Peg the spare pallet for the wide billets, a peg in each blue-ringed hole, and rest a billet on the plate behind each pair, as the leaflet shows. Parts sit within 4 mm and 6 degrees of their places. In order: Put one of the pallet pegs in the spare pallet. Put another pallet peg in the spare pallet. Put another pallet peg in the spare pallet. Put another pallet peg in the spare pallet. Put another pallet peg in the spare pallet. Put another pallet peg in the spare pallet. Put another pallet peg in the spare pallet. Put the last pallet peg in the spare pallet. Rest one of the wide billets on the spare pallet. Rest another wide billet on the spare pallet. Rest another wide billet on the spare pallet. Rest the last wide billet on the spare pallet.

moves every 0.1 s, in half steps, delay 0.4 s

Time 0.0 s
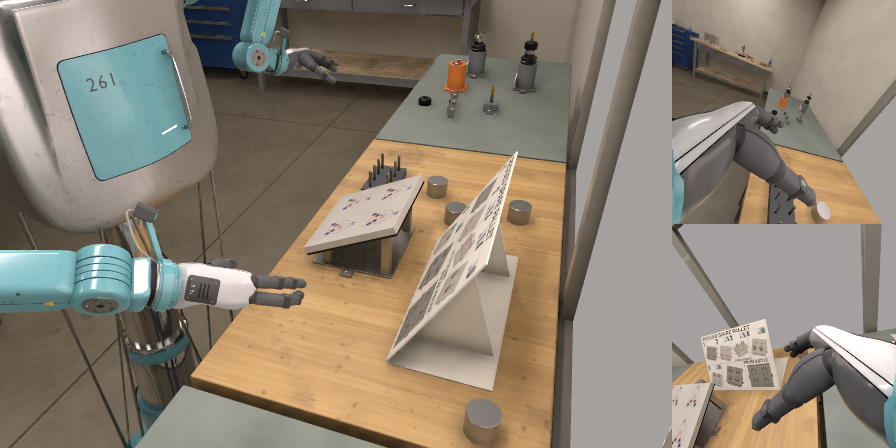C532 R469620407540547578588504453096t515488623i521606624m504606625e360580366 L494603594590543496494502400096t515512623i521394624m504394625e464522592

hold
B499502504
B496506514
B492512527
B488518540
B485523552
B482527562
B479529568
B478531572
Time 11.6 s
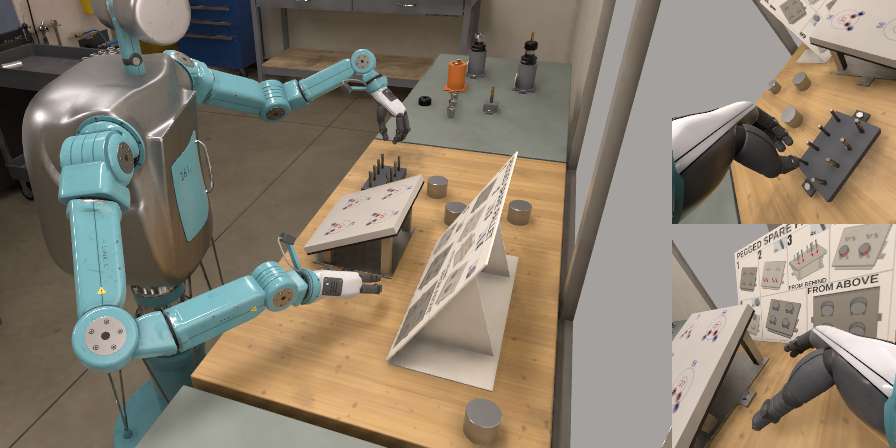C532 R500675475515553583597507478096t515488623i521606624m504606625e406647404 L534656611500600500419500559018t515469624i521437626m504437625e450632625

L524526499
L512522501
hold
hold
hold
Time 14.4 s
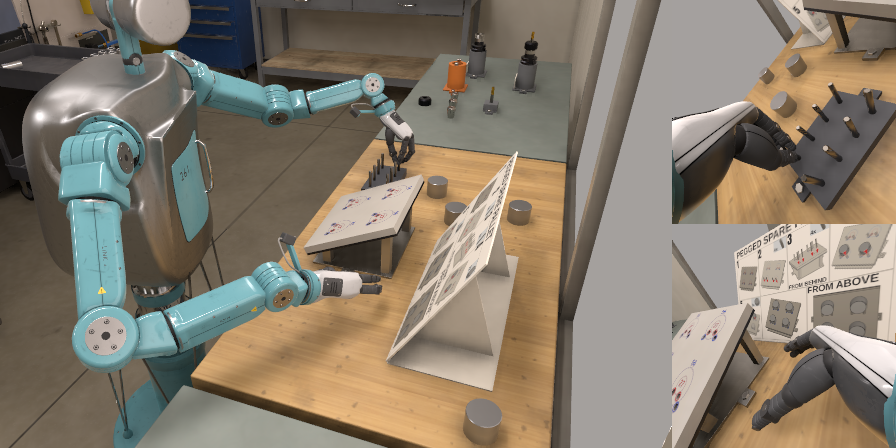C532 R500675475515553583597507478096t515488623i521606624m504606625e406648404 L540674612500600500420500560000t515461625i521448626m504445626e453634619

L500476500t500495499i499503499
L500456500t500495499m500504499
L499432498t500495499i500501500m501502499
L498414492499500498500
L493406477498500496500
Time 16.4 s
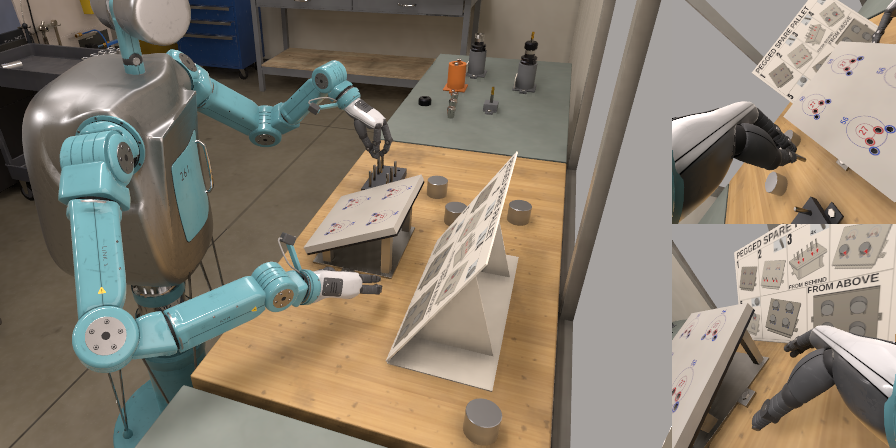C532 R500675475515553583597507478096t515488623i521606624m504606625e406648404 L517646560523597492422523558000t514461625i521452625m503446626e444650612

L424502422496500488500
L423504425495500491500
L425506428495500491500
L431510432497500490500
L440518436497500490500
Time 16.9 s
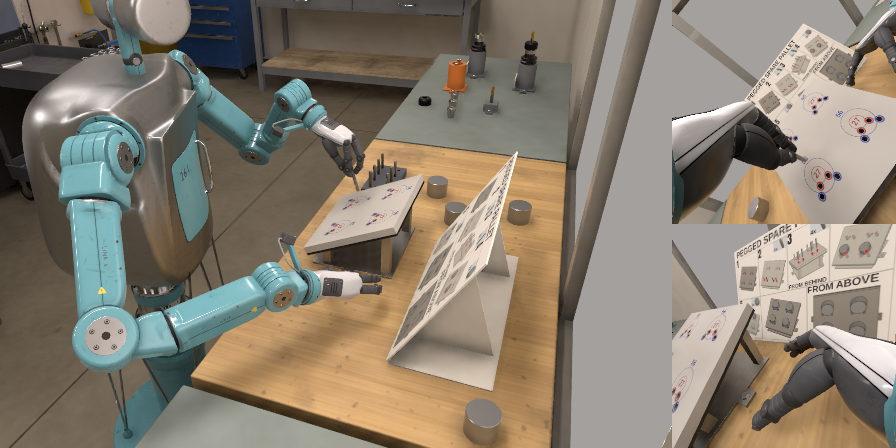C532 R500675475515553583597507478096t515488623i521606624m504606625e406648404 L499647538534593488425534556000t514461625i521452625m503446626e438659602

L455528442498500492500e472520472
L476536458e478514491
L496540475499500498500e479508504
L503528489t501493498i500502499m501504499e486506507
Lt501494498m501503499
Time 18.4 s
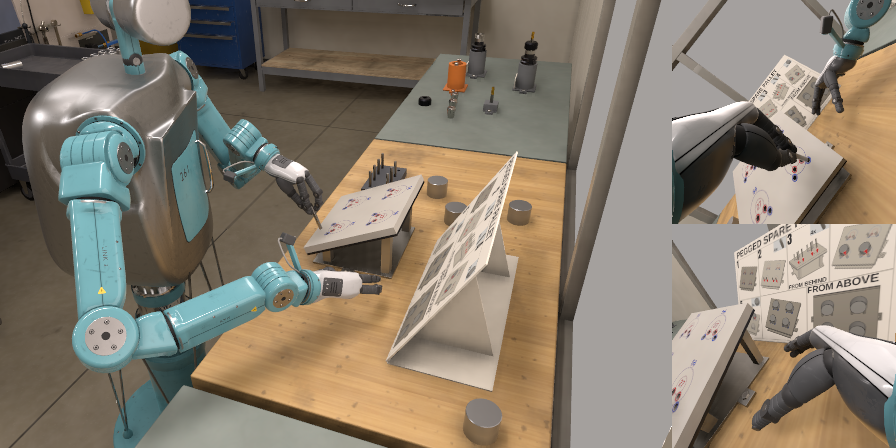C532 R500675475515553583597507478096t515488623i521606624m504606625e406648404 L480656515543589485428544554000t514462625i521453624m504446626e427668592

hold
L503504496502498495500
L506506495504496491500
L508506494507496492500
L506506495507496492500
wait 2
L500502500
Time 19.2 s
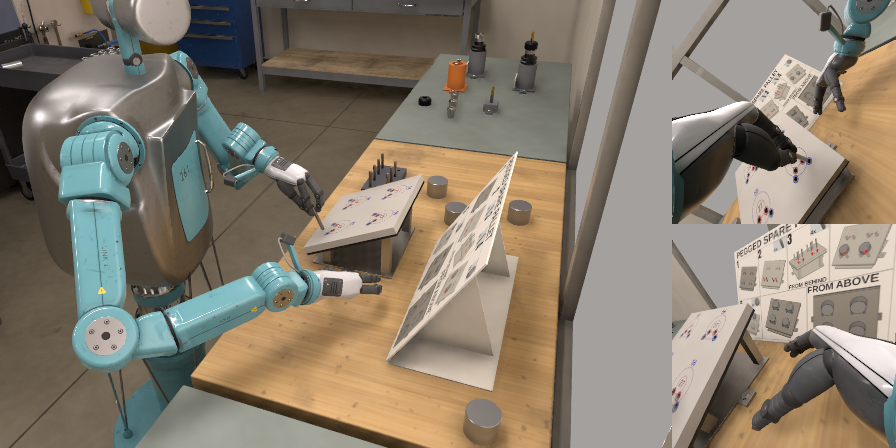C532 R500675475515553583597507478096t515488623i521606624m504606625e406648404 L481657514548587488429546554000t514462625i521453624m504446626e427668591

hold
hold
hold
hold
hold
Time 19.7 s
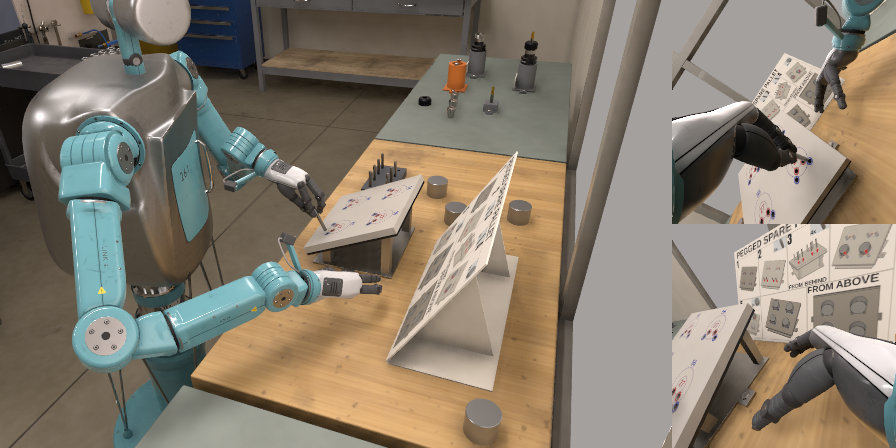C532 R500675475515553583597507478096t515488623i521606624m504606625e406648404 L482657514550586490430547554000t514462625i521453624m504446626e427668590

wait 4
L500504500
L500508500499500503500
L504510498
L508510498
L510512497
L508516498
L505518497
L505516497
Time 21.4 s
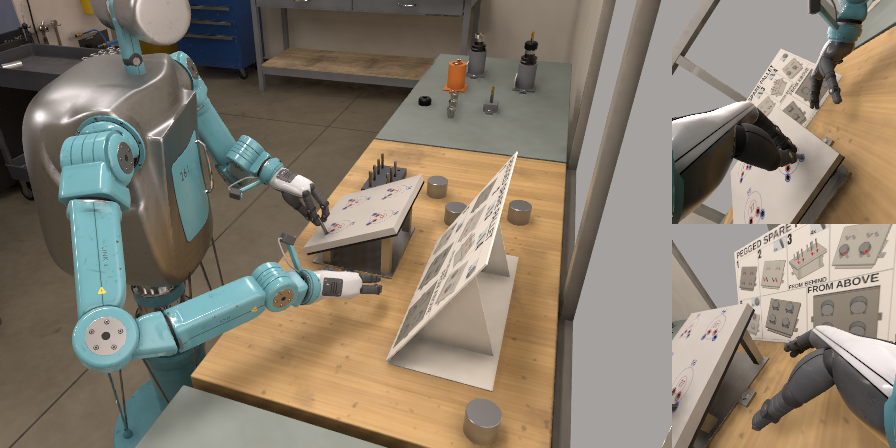C532 R500675475515553583597507478096t515488623i521606624m504606625e406648404 L484663513549587490429546554000t514462625i521453624m504446626e425669591

Lt500501500m500499500
Lt500502500i500498501m500498500
Lt501502500i500496502m500497500
Lt501502500i500495502m500497500
Lt501506499i500487501m500492499
Lt501505499i500487501m500494499
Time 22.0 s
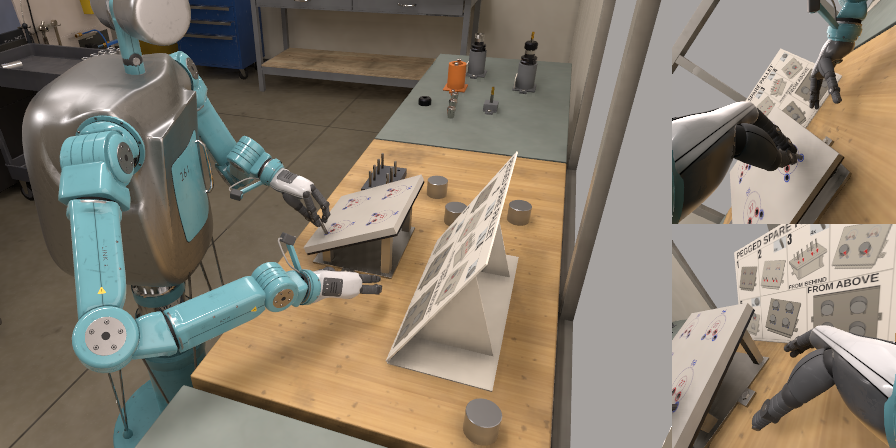C532 R500675475515553583597507478096t515488623i521606624m504606625e406648404 L484663513549587490429546554000t513464625i521454624m504445626e425669591

Lt501503499m500496499
Lt501500500i500494500
hold
hold
L496488502t500501500i500498500m500499500
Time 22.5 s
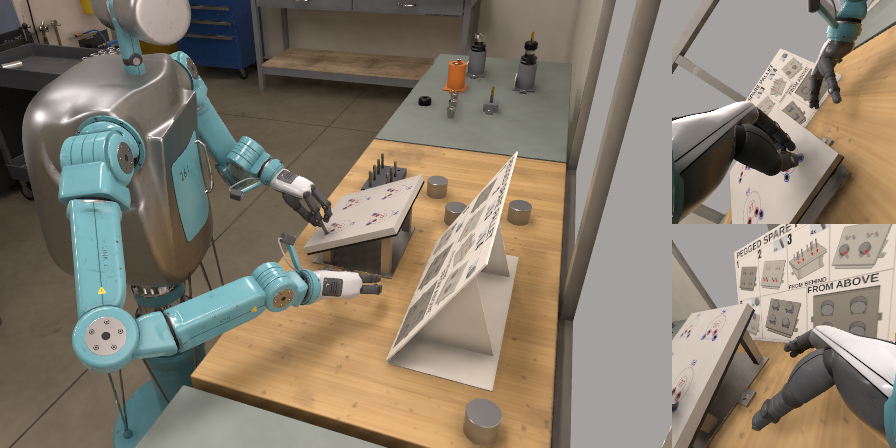C532 R500675475515553583597507478096t515488623i521606624m504606625e406648404 L484663513549587490429546554014t514469624i521442626m504438625e425669591

L487468505
L487454522501500502500
L500454552501500506500
L518468579503502510500e526476556
L533484591504502512500
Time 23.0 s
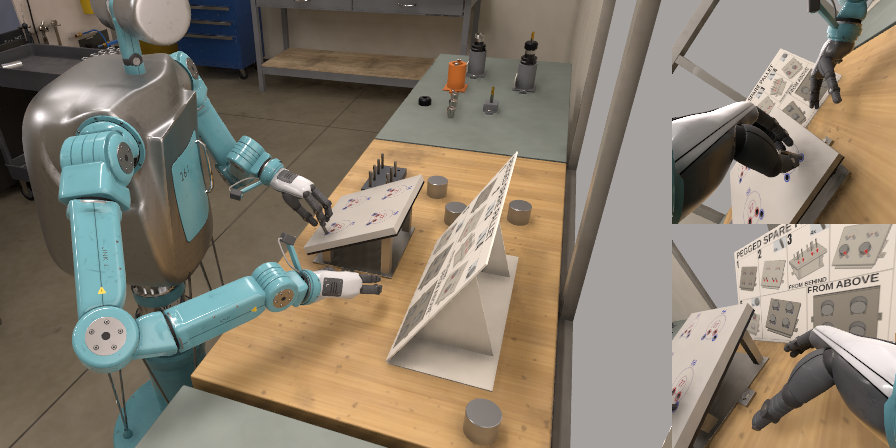C532 R500675475515553583597507478096t515488623i521606624m504606625e406648404 L484661513549587490429546554016t515469624i521438626m504437625e426668591

L542496595503500514500
L545502596503500514500
L546504598503502514500
L547506600503502514500
L548506599503500514500
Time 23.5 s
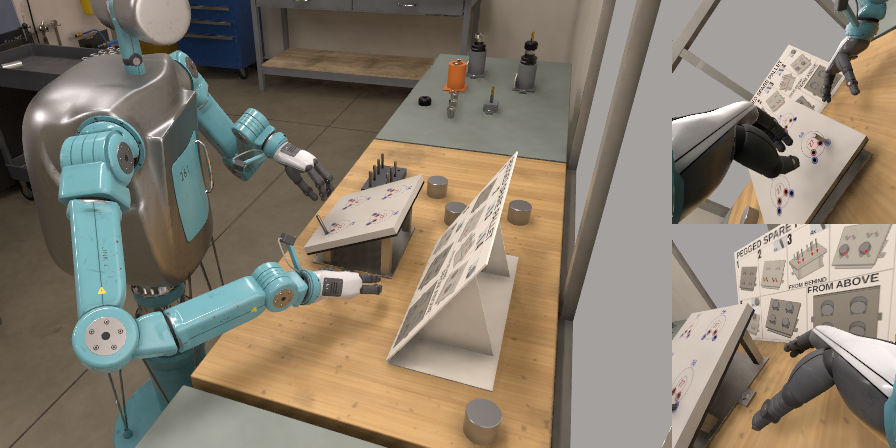C532 R500675475515553583597507478096t515488623i521606624m504606625e406648404 L487653530542590491427540555018t515470624i521437626m504437625e431663605

L547504597503500514500
L546504598503500514500
L546506598505500513500
L546506598505502513500
L547504597503502514500
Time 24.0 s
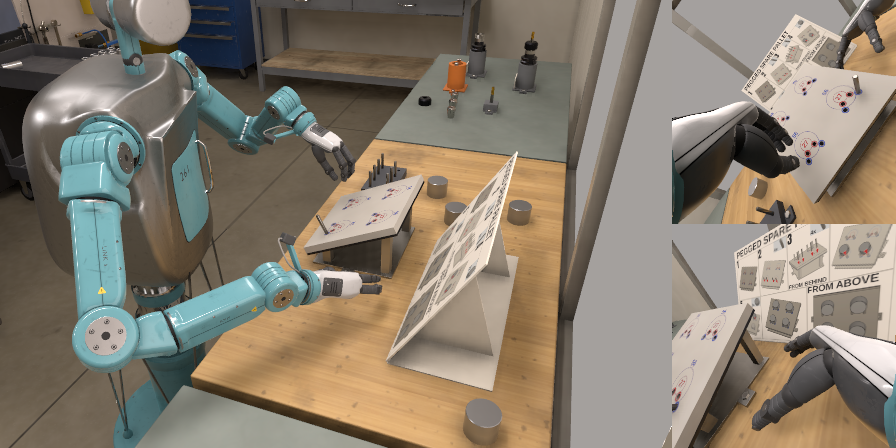C532 R500675475515553583597507478096t515488623i521606624m504606625e406648404 L499655556530595493423528557018t515470624i521437626m504437625e430652624

L546506598503500514500
L546504598503500514500
L546506598505500513500
L547506597505500513500
L545510592504502512500
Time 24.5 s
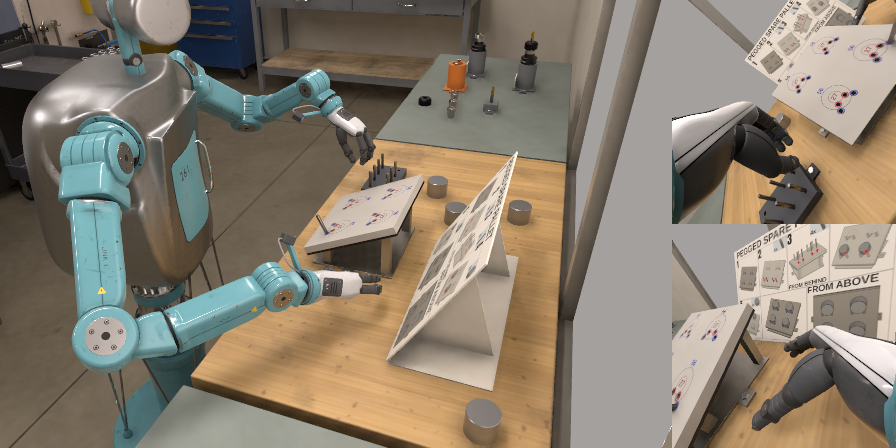C532 R500675475515553583597507478096t515488623i521606624m504606625e406648404 L512656582517598496421516559018t515470624i521437626m504437625e431641634

L542514586502502513500
L534522570503500510500
L524532551504500507500
L513534529
L505524511
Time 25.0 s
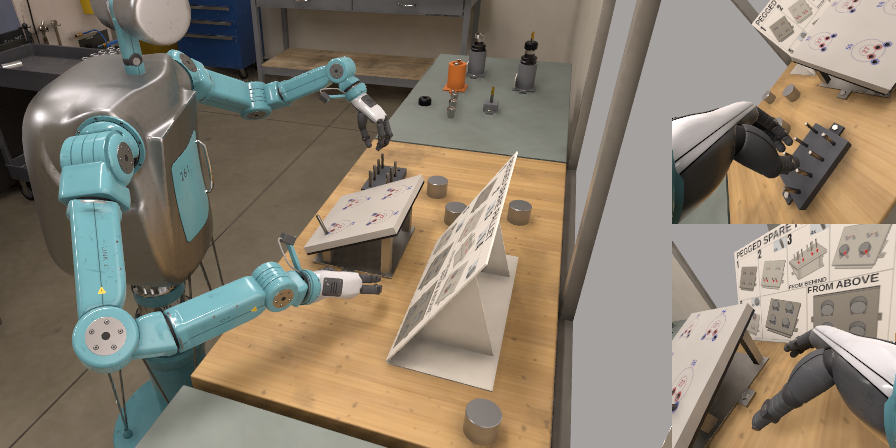C532 R500675475515553583597507478096t515488623i521606624m504606625e406648404 L524658607505600498420505560018t515470624i521437626m504437625e439634635

L502512504
hold
hold
hold
L498518501
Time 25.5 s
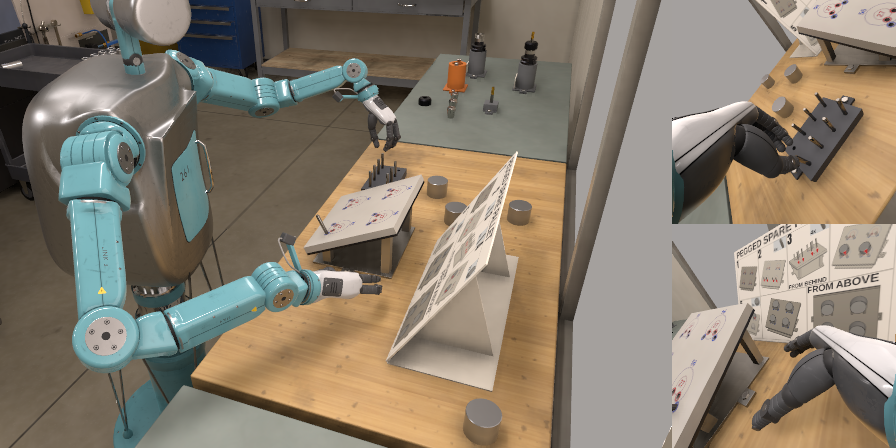C532 R500675475515553583597507478096t515488623i521606624m504606625e406648404 L528665617500600500420500560018t515470624i521437626m504437625e442633633

L498536501500498500500t500498500i500503500m500502500
L499544498t501495499i500504499m500501500
L500538500t500498500i500502500m500502500
L500524500t500499500
hold
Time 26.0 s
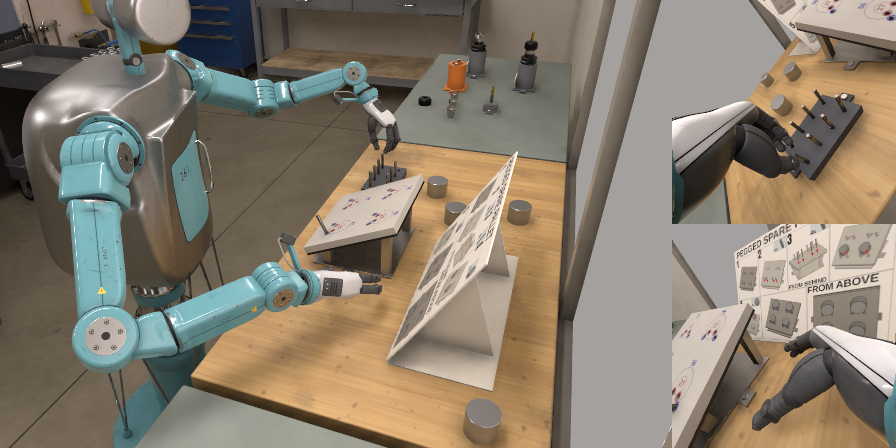C532 R500675475515553583597507478096t515488623i521606624m504606625e406648404 L528669617500600500420500560017t515469624i521437626m504437625e441634632

hold
Lt500498500i500504500m500503500
Lt500495500i500506500m500505500
Li500506500m500505500
Lt500495500i500507500m500505500
Lt500496500i500506499m500505500
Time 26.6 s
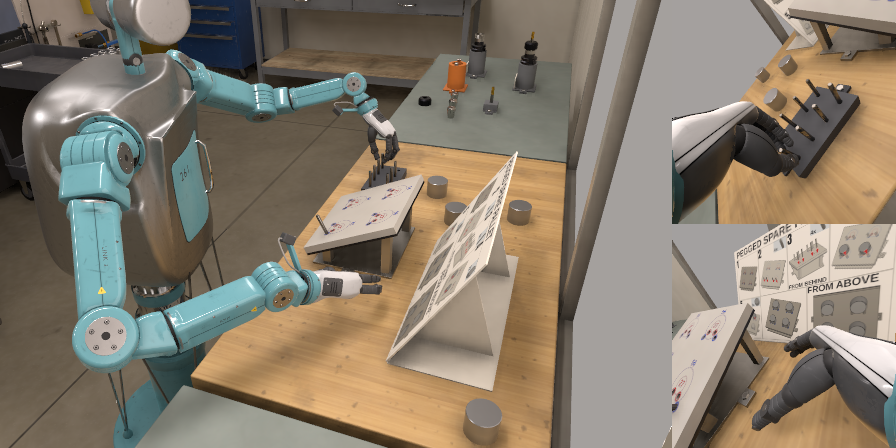C532 R500675475515553583597507478096t515488623i521606624m504606625e406648404 L528674617500600500420500560013t515467624i521439626m504439625e440636632

Lt500496500m500505500
Lt500498499i500503499m500501499
Lt500495498i500503499
Lm500501498
L500498500t500494498i500504499m500504499
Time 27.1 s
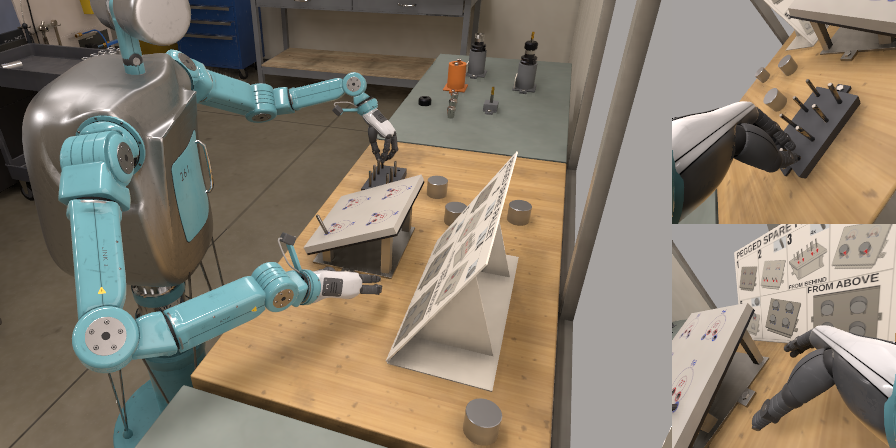C532 R500675475515553583597507478096t515488623i521606624m504606625e406648404 L528674617500600500420500560000t515462625i521448626m504445626e440636632

L500492500
L500474500
L499454498t500496499i500503499m501504498
L499430489
L496418475499500498500t500497499i500502499m501503498
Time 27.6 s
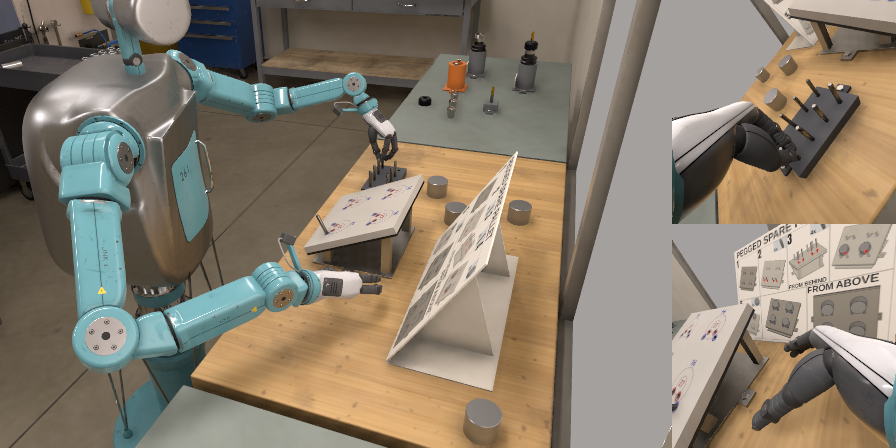C532 R500675475515553583597507478096t515488623i521606624m504606625e406648404 L528674617500600500420500560000t516460624i521451625m503445626e440636632

L491424448497500495500t499497499
L486442420497500490500
L483466401495498487500m500503499
L479486394495498487500
L476496391495500487500t500495499
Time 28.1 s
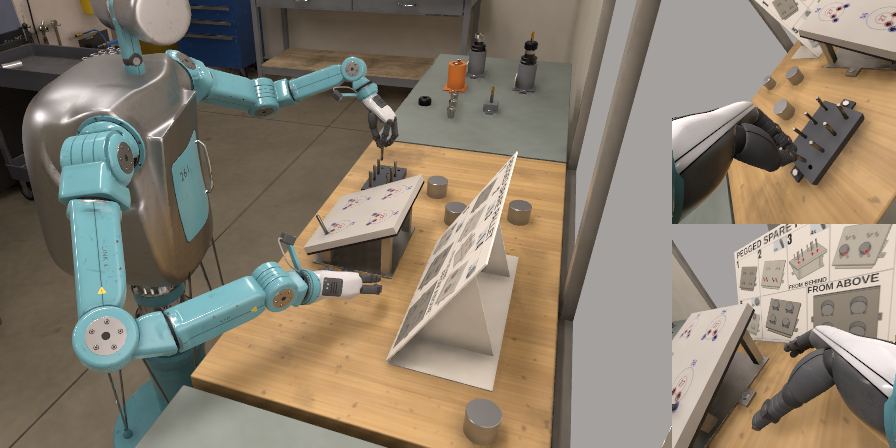C532 R500675475515553583597507478096t515488623i521606624m504606625e406648404 L527658613502600500420502559000t516461624i522452625m504446626e441632633

L473496390494500485500
L468496393494500485500
L462496396495500487500i499502499
L457498398495500487500m500504498
L451498399494500485500
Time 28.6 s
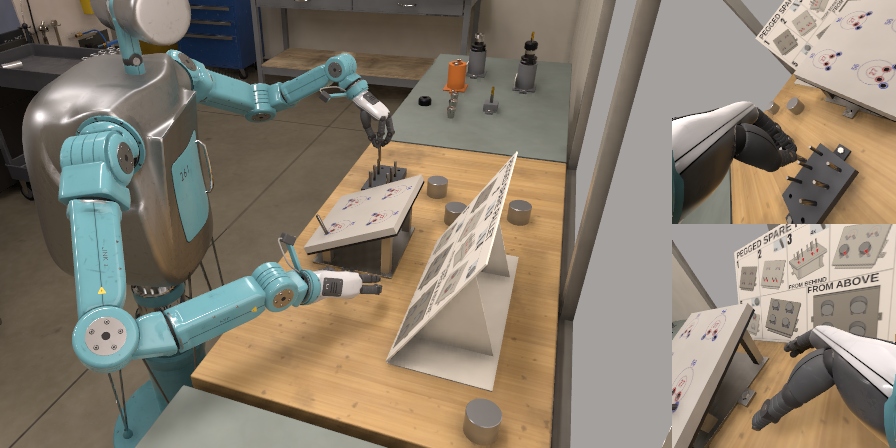C532 R500675475515553583597507478096t515488623i521606624m504606625e406648404 L522651586514599497420513558000t515461624i522452625m504446626e439639630

L444496403494500485500
L438496406495500487500
L434498410495500487500
L431498414495500487500
L429500419495500487500
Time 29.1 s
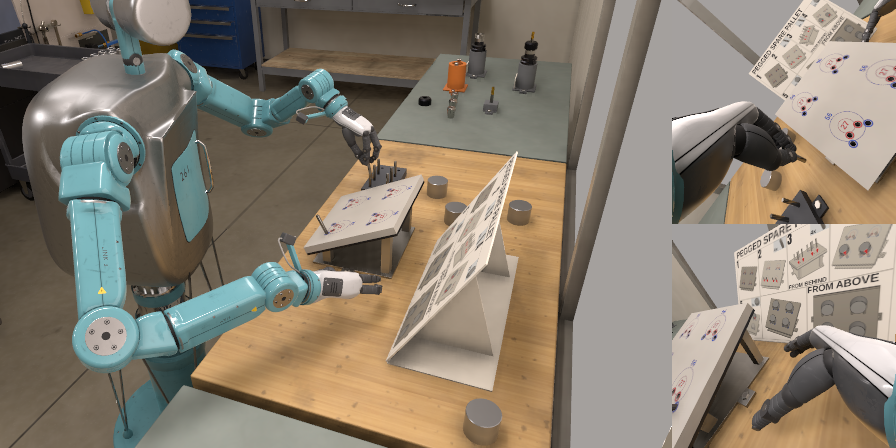C532 R500675475515553583597507478096t515488623i521606624m504606625e406648404 L511650559527596492422527557000t515460624i521452624m503446626e438648622

L433504422496500488500
L444512425496498488500
L455522433497498490500
L476534454499500494500
L497540472
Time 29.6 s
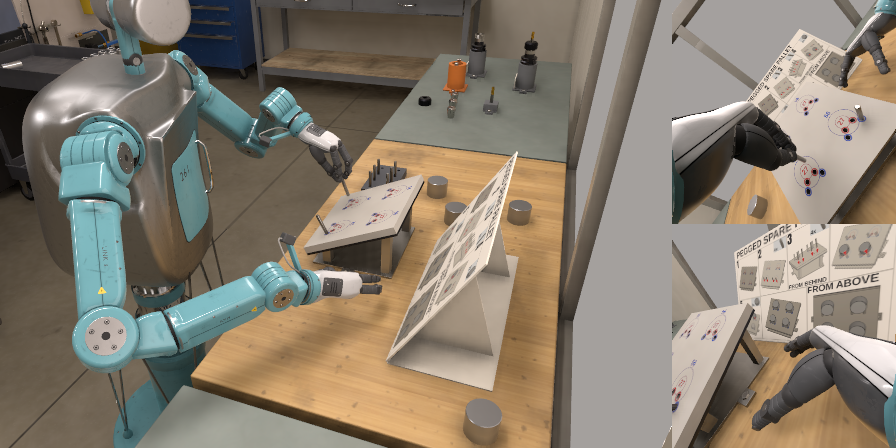C532 R500675475515553583597507478096t515488623i521606624m504606625e406648404 L493650536539591489426539555000t515460624i521452624m503446626e435659609

L504528487
L502510495499500498500
hold
hold
Li500502500
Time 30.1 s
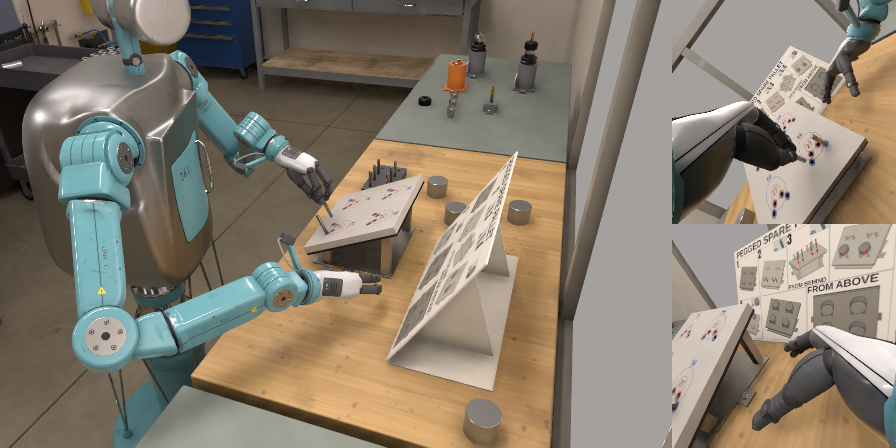C532 R500675475515553583597507478096t515488623i521606624m504606625e406648404 L486656524545589488428544554000t515460624i521452624m503446626e430664601

hold
hold
Lt499497499m501503499
hold
hold
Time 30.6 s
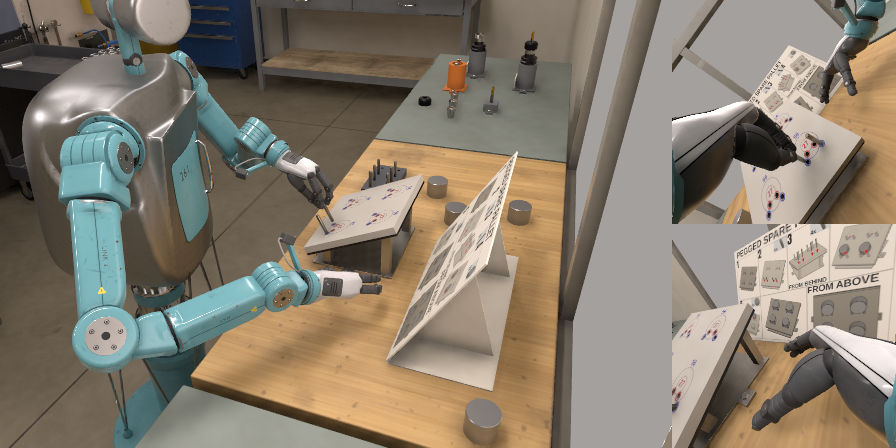C532 R500675475515553583597507478096t515488623i521606624m504606625e406648404 L486657523545588487428544554000t515460624i521451625m503446626e429665601

L499504503498502501500t500496498
L500508504496502500500i500501499m500503498
L504510503496502500500t500496499
L506512499
L507514496t501495499
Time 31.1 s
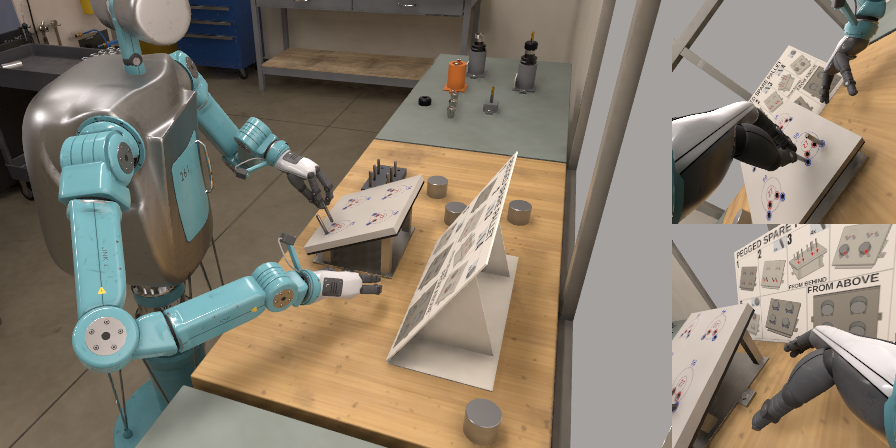C532 R500675475515553583597507478096t515488623i521606624m504606625e406648404 L486657523545588487428544554000t515461625i521452625m504446626e429665602

L507516496
L508516498
L506516499
L504510498
hold
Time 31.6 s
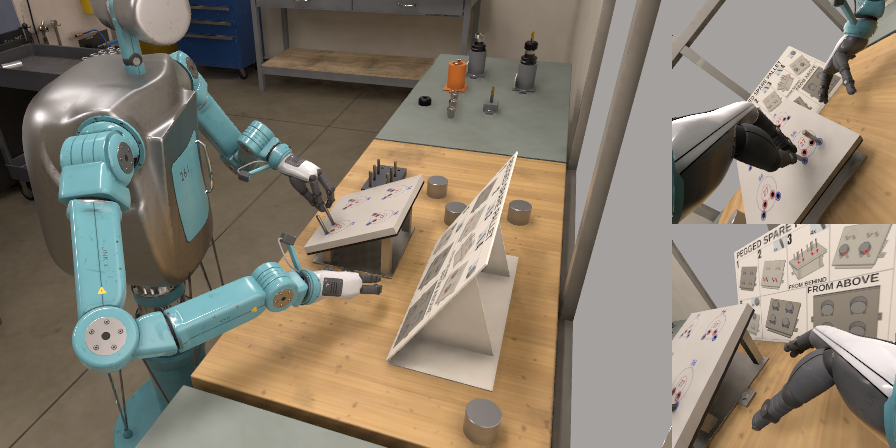C532 R500675475515553583597507478096t515488623i521606624m504606625e406648404 L487660523545588485429545554000t514462625i521453624m504446625e427665604

hold
hold
Lt501497499m500501499
Lt500501500m500500501
Lm500499500
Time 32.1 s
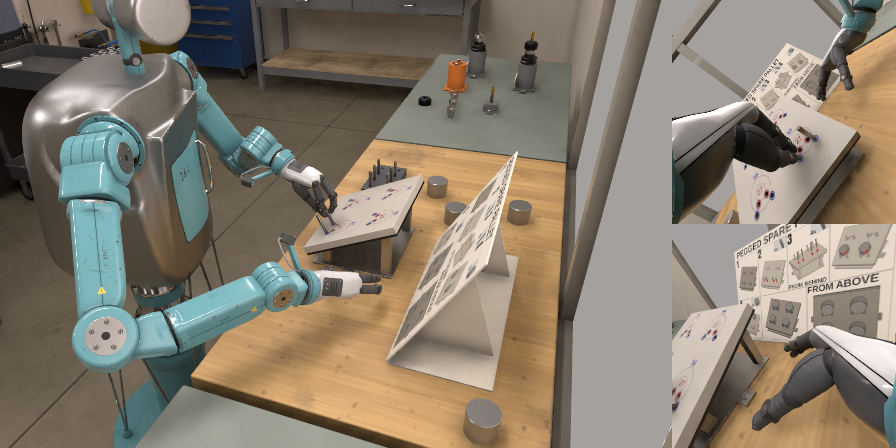C532 R500675475515553583597507478096t515488623i521606624m504606625e406648404 L488663523545588485429545554000t514462625i521453624m504447625e426665604

Lt500501500i500497501m500498500
Lt500501500i500496502m500497500
Lt501502500i500495502m500497500
Lt501506500i501487502m500492500
Lt501504500i500486502m500495500
Lt501502500i500490500
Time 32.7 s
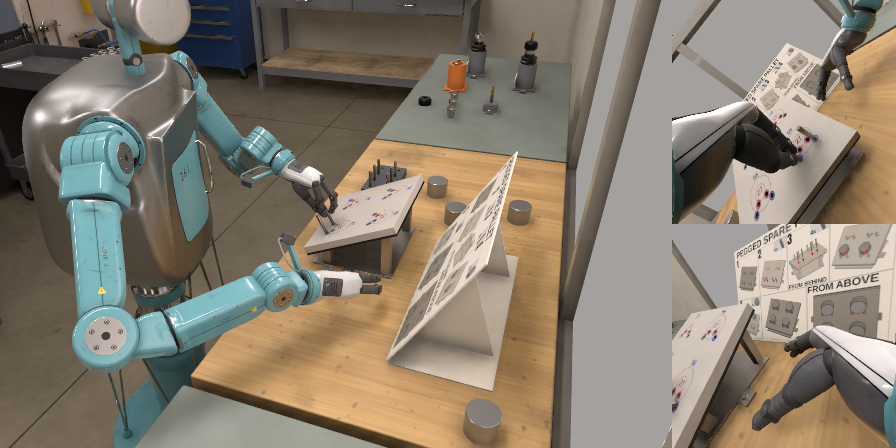C532 R500675475515553583597507478096t515488623i521606624m504606625e406648404 L488663523545588485429545554001t513465625i521454624m504444625e426665604

Lt501500499i500494499
hold
hold
L495488503t500501500i500498500m500498500
L485466506
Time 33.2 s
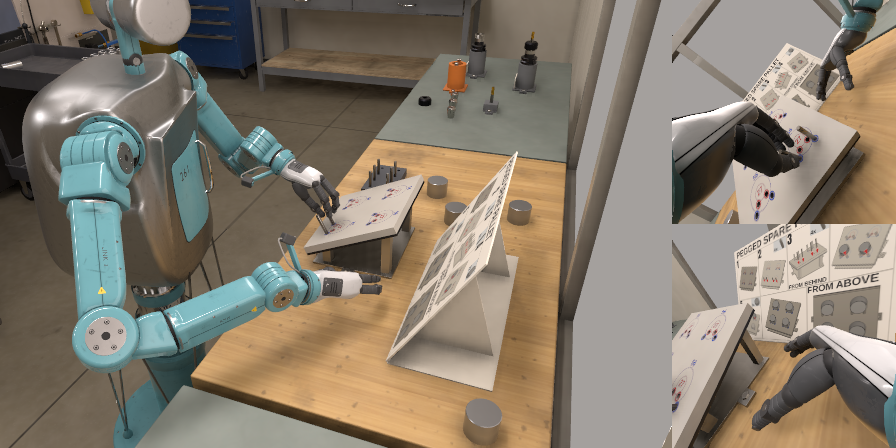C532 R500675475515553583597507478096t515488623i521606624m504606625e406648404 L488663523545588485429545554015t515469625i521440626m504438625e426665604

L489452523502500504500
L510454551502500508500
L533470578505500513500
L550488589506500515500
L559500593506502515500
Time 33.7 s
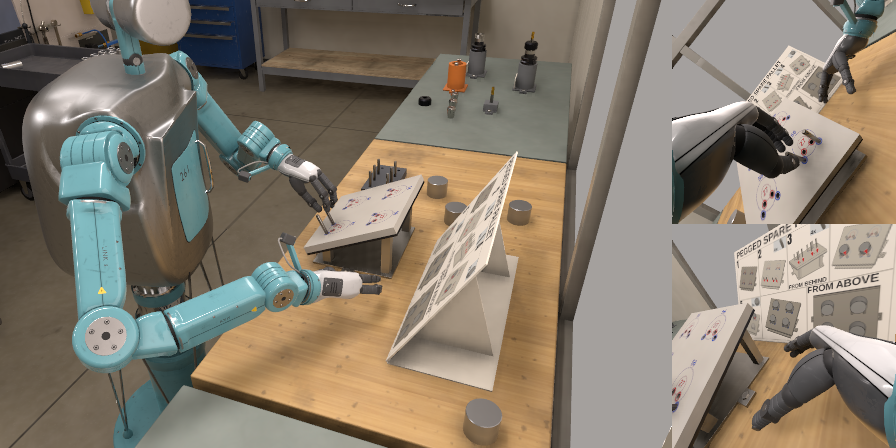C532 R500675475515553583597507478096t515488623i521606624m504606625e406648404 L486657525544588485429545554017t515469624i521437625m504437625e428664604

L563504593506502515500
L563504593506500515500
L563504593506500515500
L562506594504500516500
L562506594504500516500
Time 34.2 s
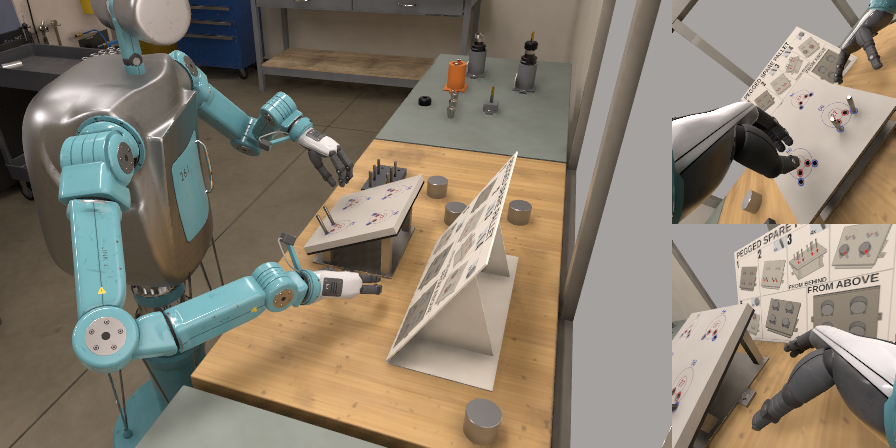C532 R500675475515553583597507478096t515488623i521606624m504606625e406648404 L499654547532594489424533557017t515469624i521437625m504436625e433653621

L563506593506500517500
L563506593506502517500
L563506592506502515500
L562506594507500514500
L560510591507500514500
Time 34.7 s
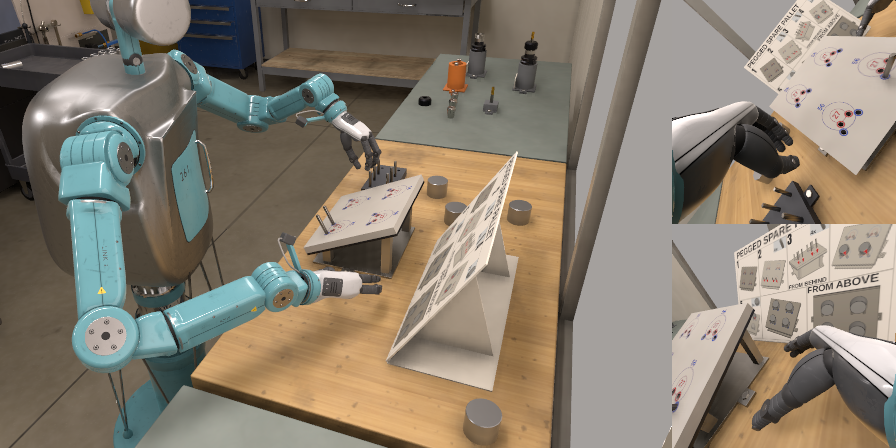C532 R500675475515553583597507478096t515488623i521606624m504606625e406648404 L516655572518598493421518558017t515469624i521437625m504436625e436641630

L556516584505500513500
L546524568504500512500
L534534548504500507500
L519534528505500504500
L508524512
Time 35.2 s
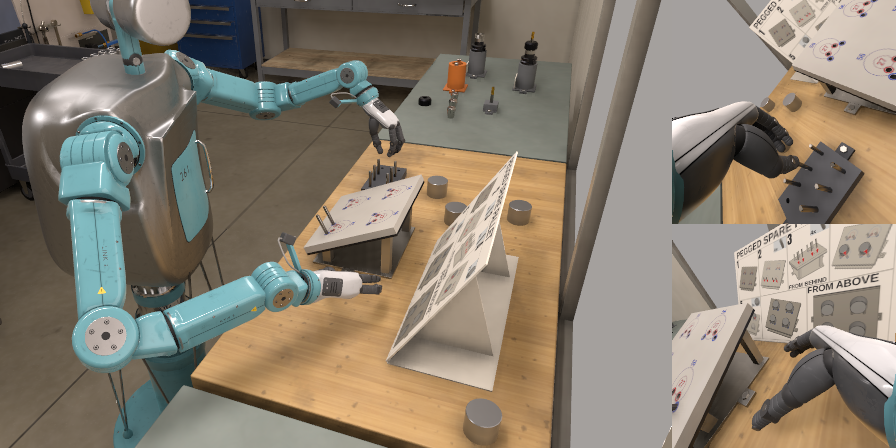C532 R500675475515553583597507478096t515488623i521606624m504606625e406648404 L531658596504600498420504560017t515469624i521437625m504436625e446632629

L502510504
L500504500
hold
hold
L500520500
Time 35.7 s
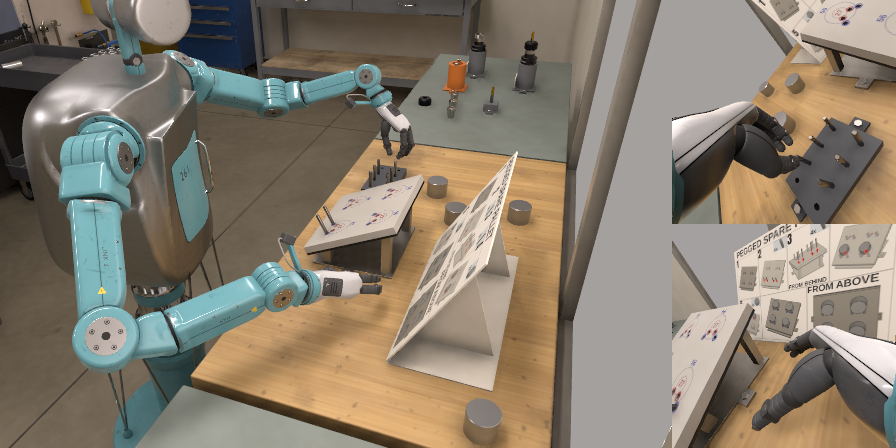C532 R500675475515553583597507478096t515488623i521606624m504606625e406648404 L536665603499600500420500560017t515469624i521437625m504436625e450631626

L500538500t500498500i500502500m500503500
L500546500t500497499m500502499
L500538500t500498500m500502500
L500524500t500497500i500502500
Lt500496499i500503499m500501500
Lt501500500i500501500
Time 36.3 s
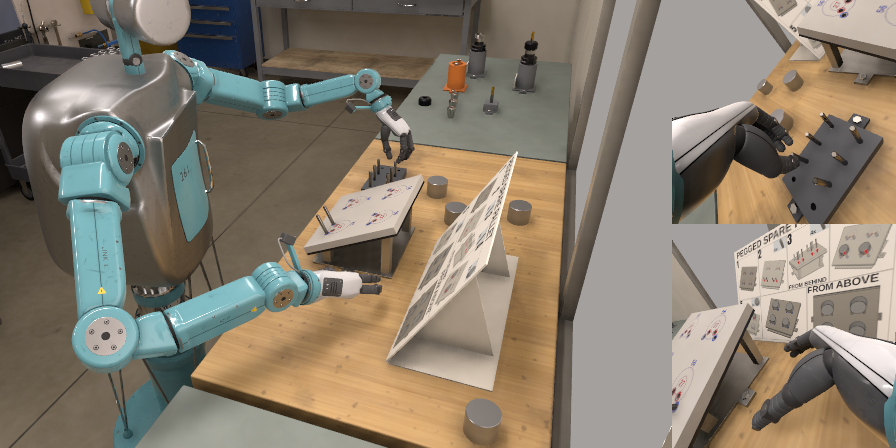C532 R500675475515553583597507478096t515488623i521606624m504606625e406648404 L536670603500600500420499560016t515469624i521438625m504438625e449633625

Lt500499500i500502500m500503500
Lt500498501i500503501m500505500
Li500504500
Lt500496500i500505500m500505500
Lt500495500i500506500m500505500
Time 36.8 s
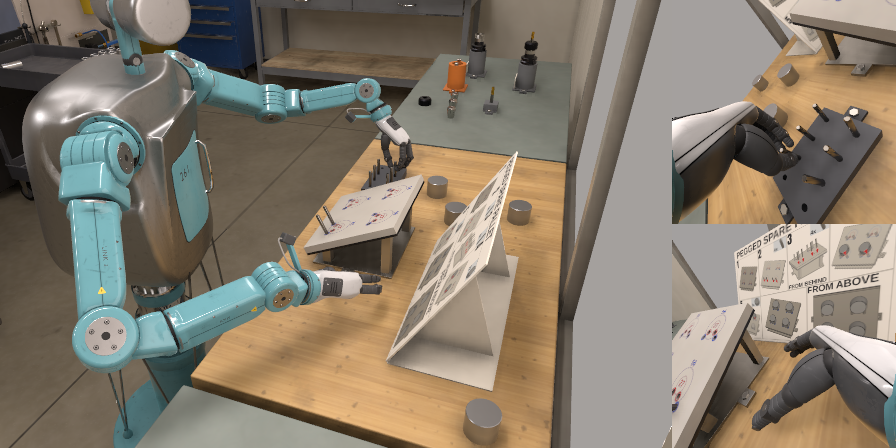C532 R500675475515553583597507478096t515488623i521606624m504606625e406648404 L536674603500600500420500560009t515465623i521441625m504439625e449634624

Li500505500m500505500
Lt499500500i500502500m500501500
Lt500496498i500502498m501501499
Lt500495498
L500498500t500493498i500503499m500503499
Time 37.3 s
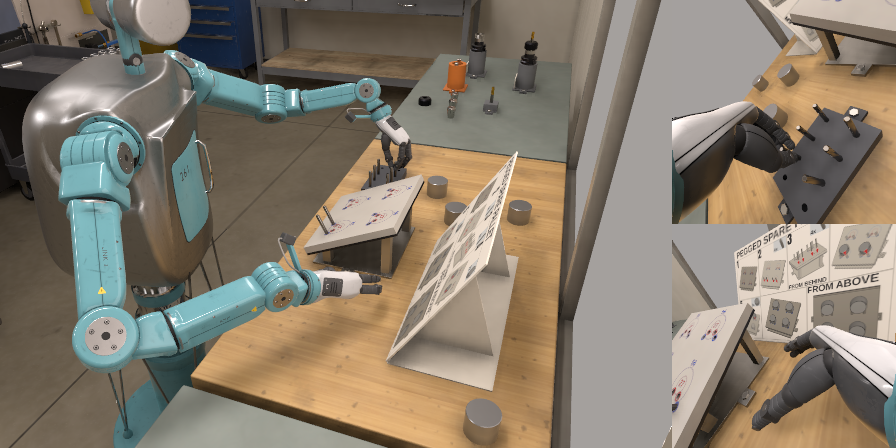C532 R500675475515553583597507478096t515488623i521606624m504606625e406648404 L536674603500600500420500560000t516462625i521446626m504446626e449634624

L500492500m500504499
L500476500t500495499
L499458498i499503499
L495434494499500498500i499503499
L487420484498500496500
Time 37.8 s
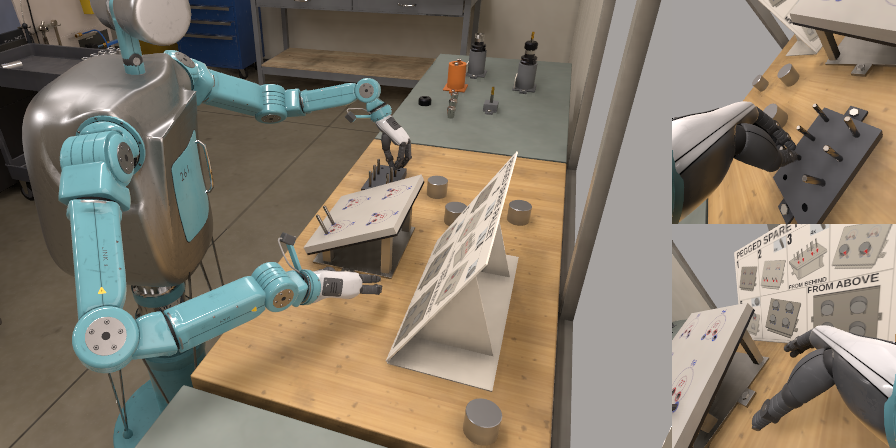C532 R500675475515553583597507478096t515488623i521606624m504606625e406648404 L536674603500600500420500560000t516460624i522448625m504446626e449634625

L470424464498498492500
L453440443496498488500
L440462427494500485500
L436482418494500483500
L434492415493500481500
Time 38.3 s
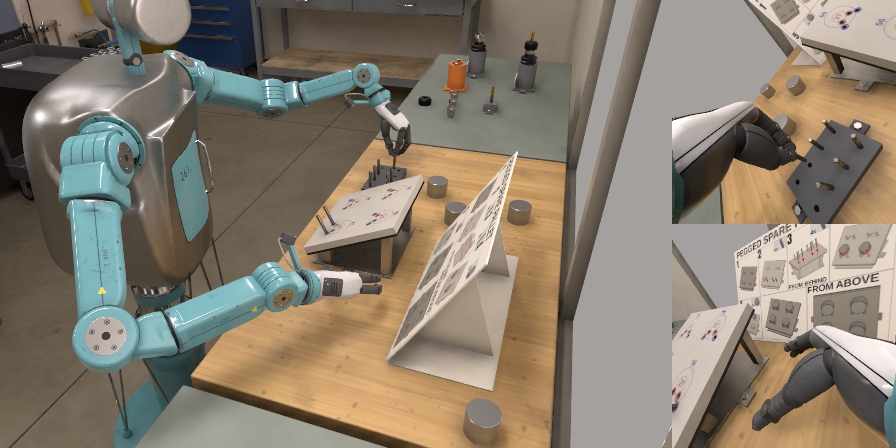C532 R500675475515553583597507478096t515488623i521606624m504606625e406648404 L535658601502600500420502560000t516460624i521449625m504446626e447631628

L434494415493500481500
L432496416494498483500
L432496416494498483500
L434496415493500481500
L434498415495500482500
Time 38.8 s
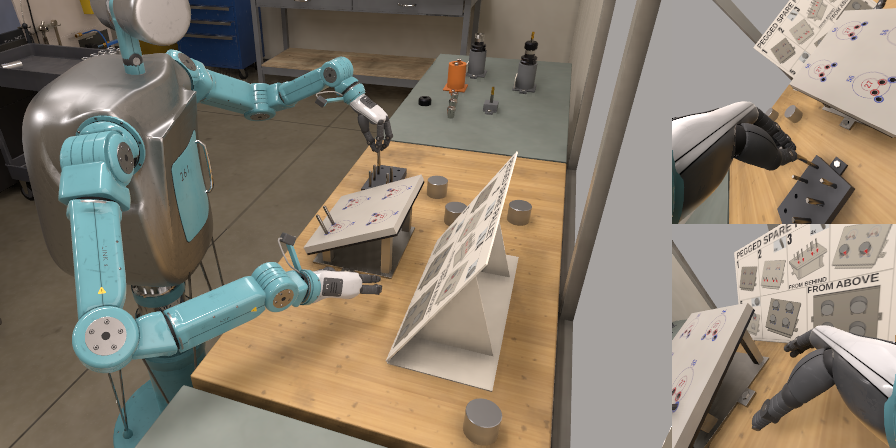C532 R500675475515553583597507478096t515488623i521606624m504606625e406648404 L519651581518598495421517558000t516460624i521449625m504446626e436638633

L438500417495500482500
L442504422494500483500
L452514428494500485500
L465522435496500488500
L483532455498500492500
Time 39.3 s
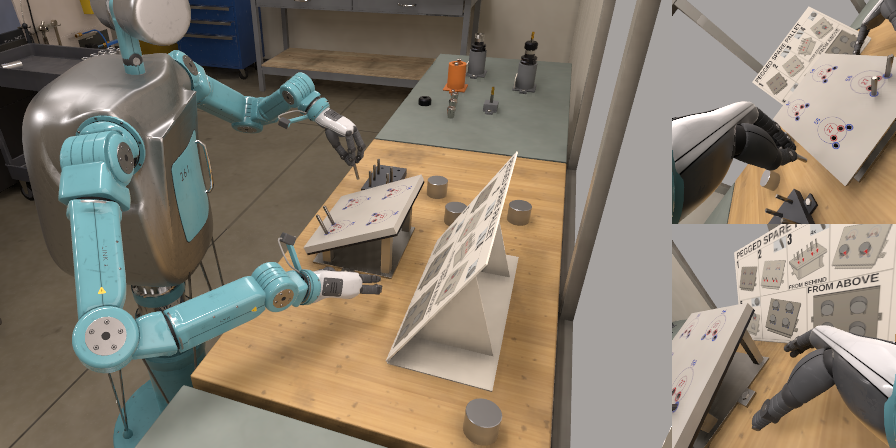C532 R500675475515553583597507478096t515488623i521606624m504606625e406648404 L503650561532594491424532556000t516460624i521449625m504446626e431646630

L500536473
L505526488499500498500
L503510496
hold
hold
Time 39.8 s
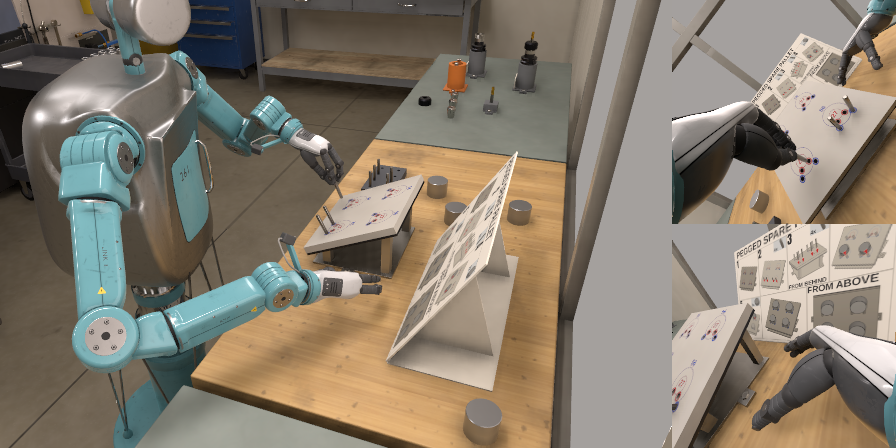C532 R500675475515553583597507478096t515488623i521606624m504606625e406648404 L492655543544589487428543554000t516460624i521449625m504446626e425659619

hold
hold
L500500500
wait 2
L498506501497500495500
L497510504495500489500
L501510502495502491500
L506510499
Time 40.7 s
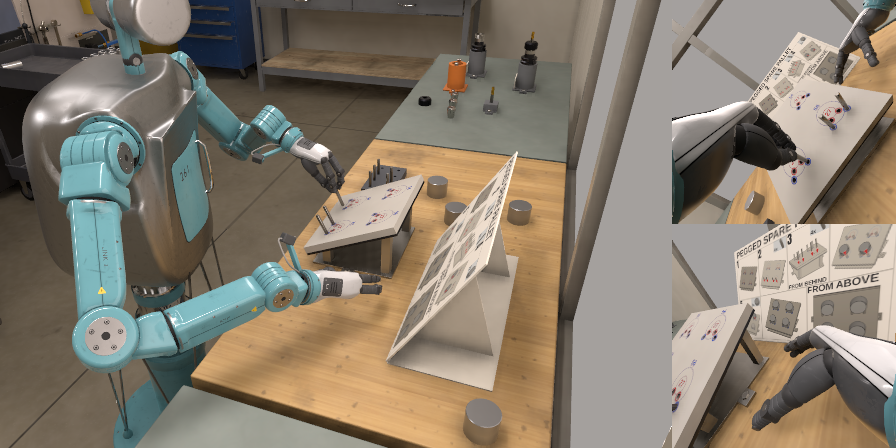C532 R500675475515553583597507478096t515488623i521606624m504606625e406648404 L493657542545589487428544554000t516460624i521449625m504446626e424659618

L510514497
L508518498
L505516497
L505514497
L504510498
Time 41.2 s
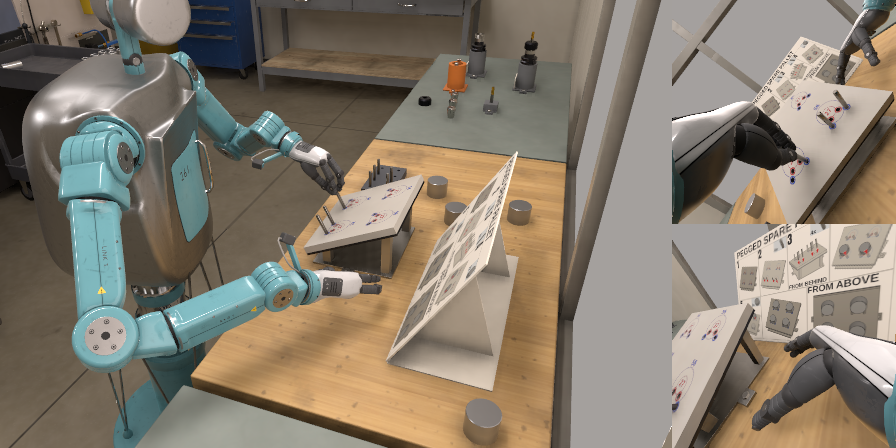C532 R500675475515553583597507478096t515488623i521606624m504606625e406648404 L494660542549586484431549553000t516460624i521449625m504446626e420660620

L502504499
hold
R500500500
Lt500497499i500502499m500502499
Lt500499500i500501500m500501500
